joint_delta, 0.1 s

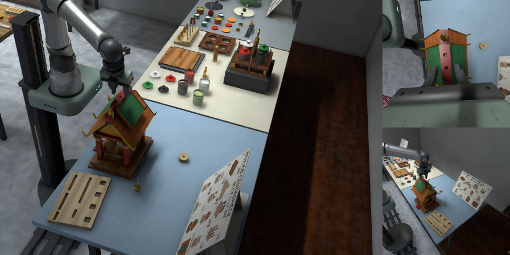R joints 72 17 46 93 1 82 -118, 430 -219 1213, 0 27 -96, 100 2 0, 42. Torso joints 577. Base. Camera 981 -1337 2149, -17 73 -66, 95 31 10

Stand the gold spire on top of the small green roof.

R498495500474504530502500 B500500500
